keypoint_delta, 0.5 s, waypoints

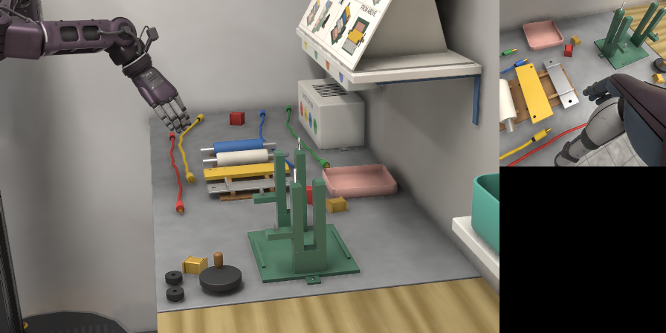R -190 437 1588, 9 86 50, 69 31 -66, 81, tips 13 -10 103, 18 89 104, 3 90 105, -11 90 102, -24 88 86. Base. Camera 1447, -2 34 94, 100 5 0

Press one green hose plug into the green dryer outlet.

R500500500 B524504654
